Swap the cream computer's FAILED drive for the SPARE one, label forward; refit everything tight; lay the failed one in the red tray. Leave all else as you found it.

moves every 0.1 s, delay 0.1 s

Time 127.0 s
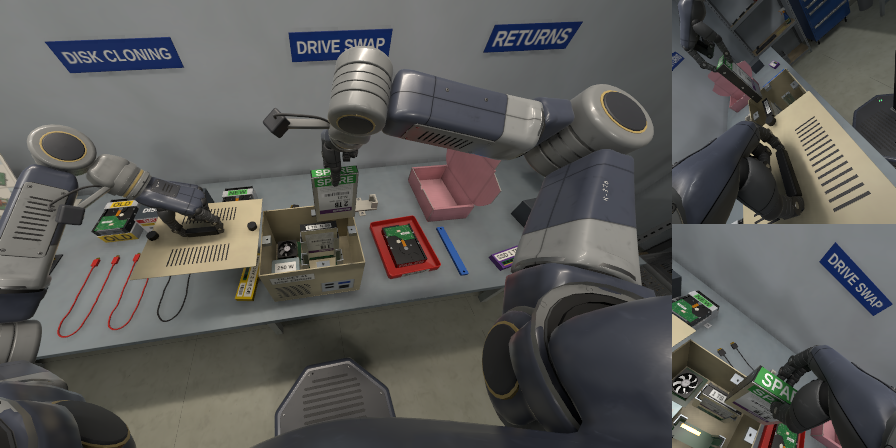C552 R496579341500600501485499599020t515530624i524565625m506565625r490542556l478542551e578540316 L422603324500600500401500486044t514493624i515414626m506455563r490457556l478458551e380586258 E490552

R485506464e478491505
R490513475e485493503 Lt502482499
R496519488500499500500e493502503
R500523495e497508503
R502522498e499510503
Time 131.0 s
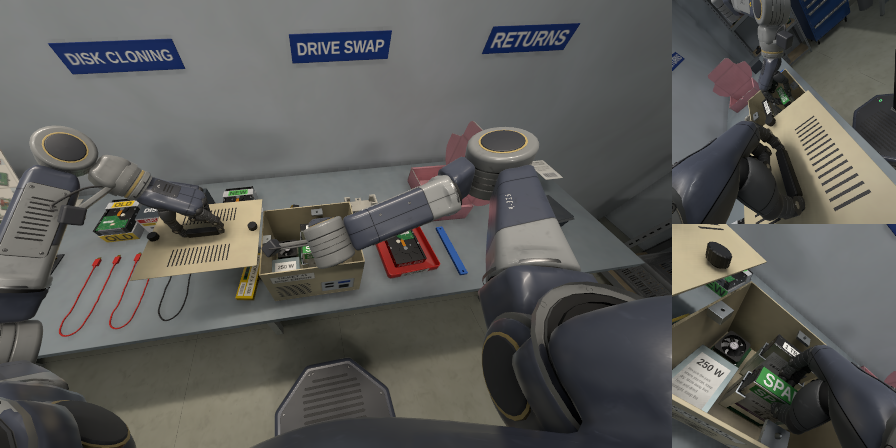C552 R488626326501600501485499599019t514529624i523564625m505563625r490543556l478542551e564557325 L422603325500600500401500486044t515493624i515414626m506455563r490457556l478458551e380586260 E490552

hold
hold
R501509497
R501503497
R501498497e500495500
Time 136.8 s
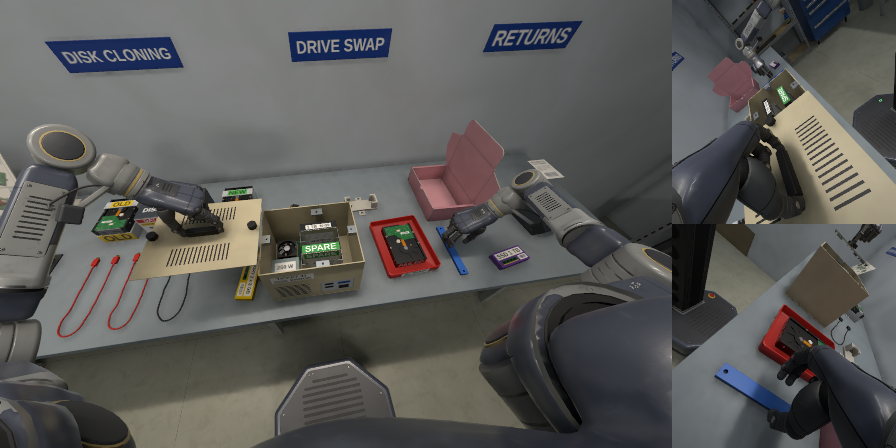C552 R596650347500600500401500485040t515519624i523574625m506574625r490540566l479539559e612580282 L422602325500600500401500486044t515493624i515414626m506455563r490457556l478458551e379586259 E490552

R498516499500501500500
R498517500
R499515500t500504500i500496500m500496500
R500513499t500505500
R500512498i500496500m500495500
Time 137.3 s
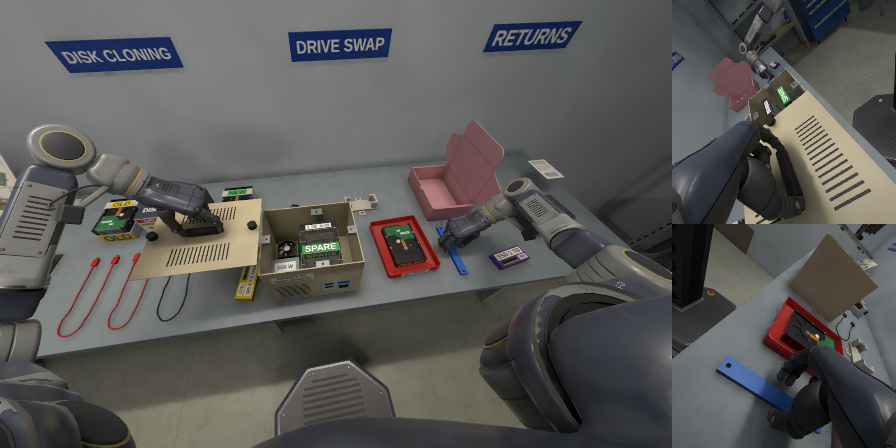C552 R595657347500600500401500486039t515520624i523574625m506574625r490540566l479539559e610584283 L422602325500600500401500486044t515493624i515414626m506455563r490457556l478458551e379586259 E490552

Rt500504500i500496500m500495500
R499502499t500504500i500496500
Ri500496500m500495500
Rt500505500i500496500m500495500
Rt500505500i500496500
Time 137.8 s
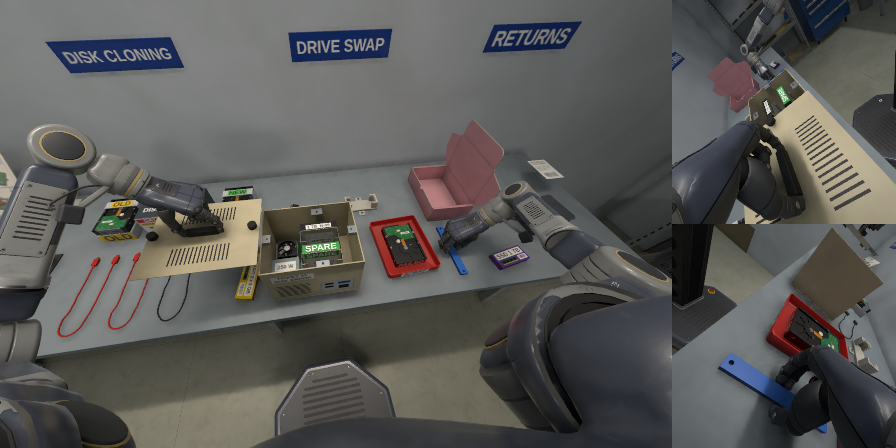C552 R596660348501600500401500486027t515524625i523567625m506566625r490540566l479539560e609585284 L422603325500600500401500486044t515493624i515414626m506455563r490457556l478458551e379586259 E490552

Rt500506500i500496500m500495500
Rt500507500i500495500m500495500
Rt500503499i500495500m501500500
Ri500495500
R499502498t500509498i500499499m500497499
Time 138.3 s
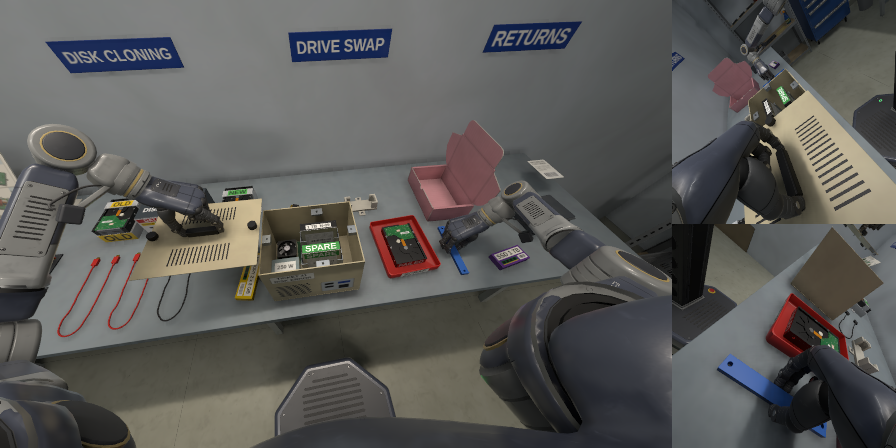C552 R596660348501600500401501486022t515525625i524561626m506562626r490540566l479539560e609585284 L422603325500600500401500486044t515493624i515414626m506455563r490457556l478458551e379586259 E490552

R500496498t501516497i499497499m499493498r500500498l500501498
R500489499t502523494i499494497m499491496r500500497l501500497
R500482499i499491497m499490496
R500480498r500500497l501501497e505488498
R499481498r500500497l501500497
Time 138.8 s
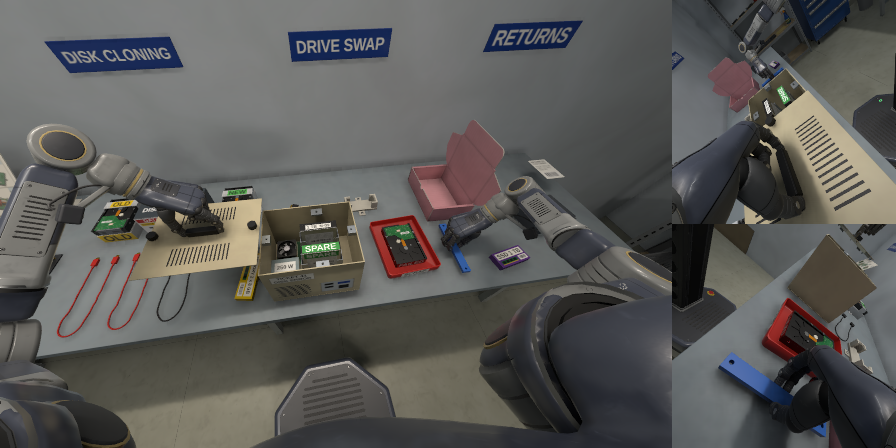C552 R595655347500600500401500486019t515528625i524562625m506562626r490540563l479539557e610584283 L422602325500600500401500486044t515493624i515414626m506455563r490457556l478458551e379586258 E490552

R499484499
R500491499r500500497l500500498
R500496499
hold
R500499499r499501498l500501498
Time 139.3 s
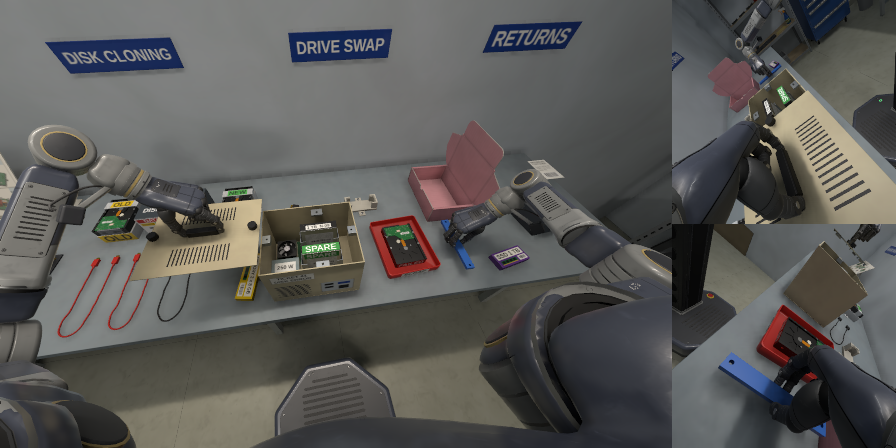C552 R595650347500600500401500486019t515528625i524562625m506562626r491540559l479540553e612580282 L422603325500600500401500486044t515493624i515414626m506455563r490457556l478458551e379586258 E490552

R500498499
R499489499
R497479499t501519495i498490497r500501498l500501499
R488470497
R477465495e507486495
R467467494e506486496
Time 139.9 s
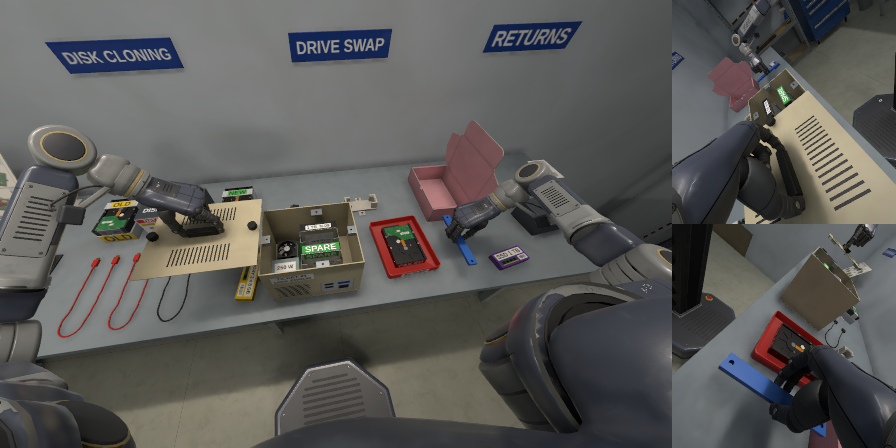C552 R593642347500600500401500486019t515528625i524562625m506561626r490542557l478541551e614578280 L422603325500600500401500486044t515493624i515414626m506455563r490457556l478458551e379586258 E490552

R458472493t501520494i499491497r500502499e504489497
R455473493e502491500
R455473493500499500500e500492504
R454473493e499491506
R454474493e497490511
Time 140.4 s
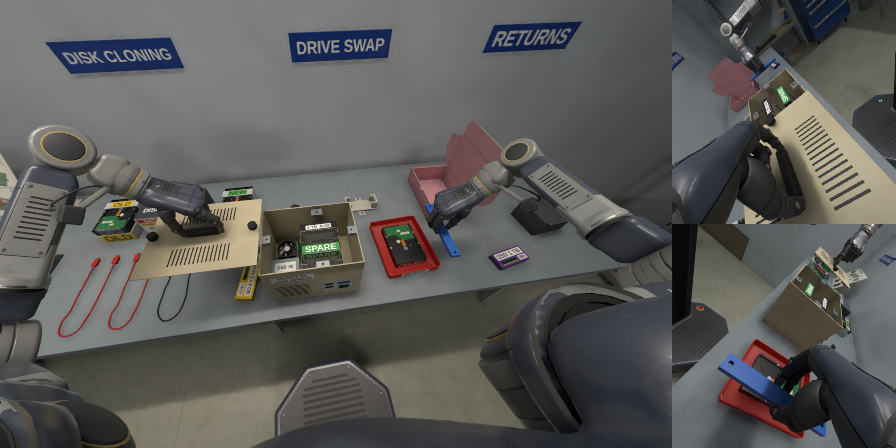C552 R571625344501600500401501486019t515528625i524561625m506561626r490543556l478541551e616571278 L422603325500600500401500486044t515493624i515414626m506455563r490457556l478458551e379586259 E490552

R455474493500500501500e496491512
R455475493e494491515
R453477493e492489518
R452481492e489488522
R451487492500499501500e487493523
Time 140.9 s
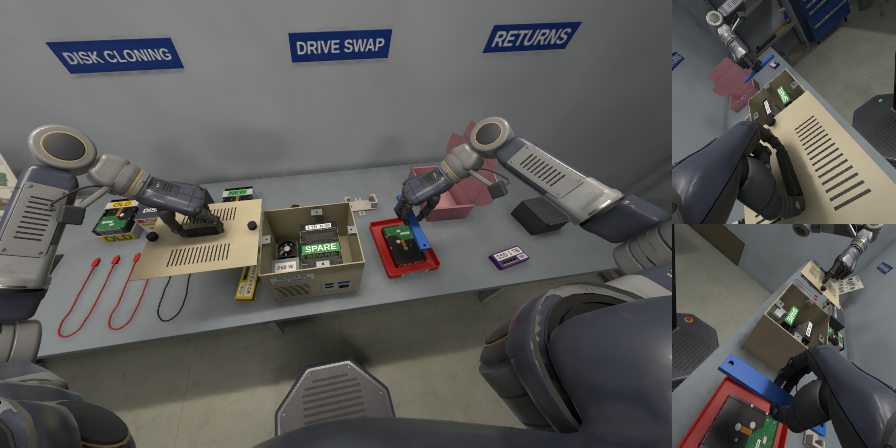C552 R545612341500600500401500485019t515528625i524561625m506561626r490543556l478541551e614565285 L422603325500600500401500486044t515493624i515414626m506455563r490457556l478458551e379586259 E490552

R449491493e483495526
R449495493e480494528
R449499492e478496528
R449500492e474498529
R449500492t502519494m500490495e471494529
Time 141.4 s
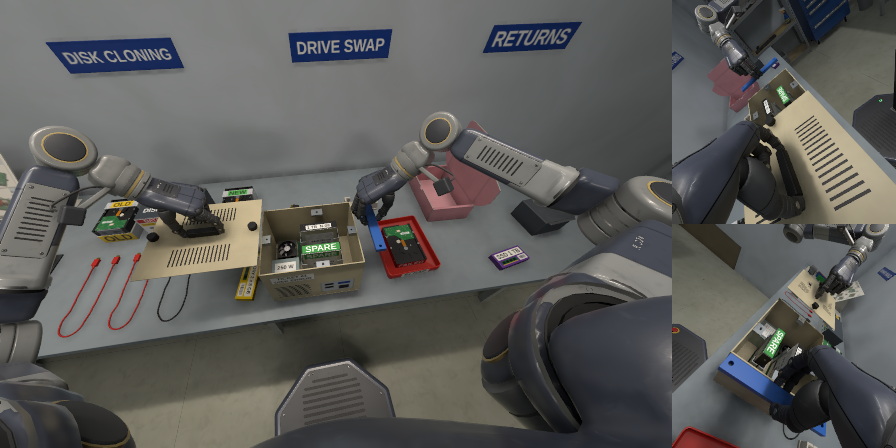C552 R517608338500600499401500484019t515528625i524561625m506561626r490543556l478541551e604561299 L422603325500600500401500486044t515493624i515414626m506455563r490457556l478458551e379586258 E490552

R450500492501499500500
R452500493
R460504494
R471508495e478500514
R485513497
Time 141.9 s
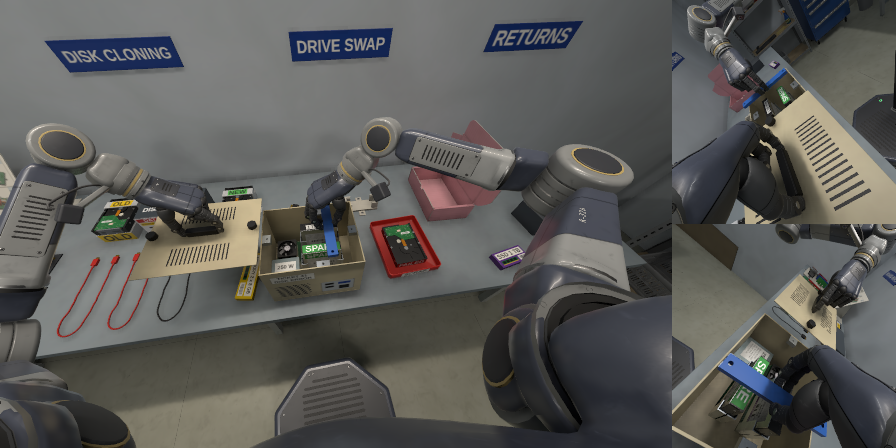C552 R491609334501600500401501483019t515527625i524561625m506561625r490543556l478541551e588559314 L422602325500600500401500486044t515493624i515414626m506455563r490457556l478458551e380586259 E490552

R496516498
R501511498
hold
hold
hold
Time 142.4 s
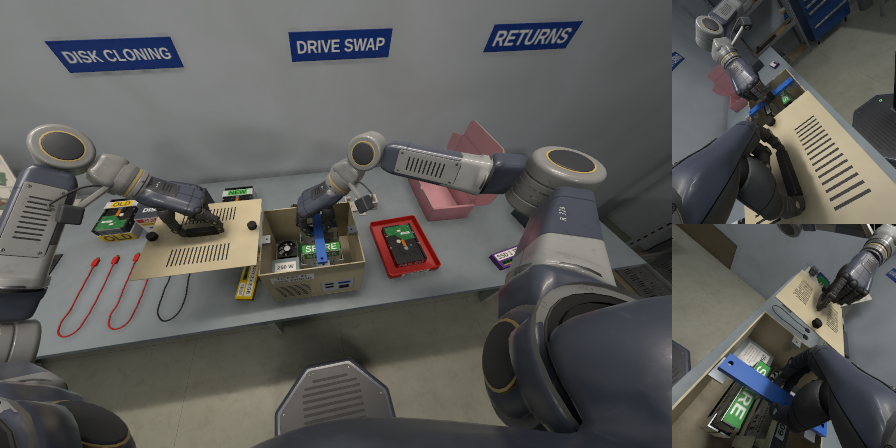C552 R486615334500600500401500483019t515527625i524561625m506561625r490543556l478541551e585561316 L422603325500600500401500486044t515493624i515414626m506455563r490457556l478458551e379586258 E490552

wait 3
R502499499
hold
hold
Lt500482499
hold
R501501498
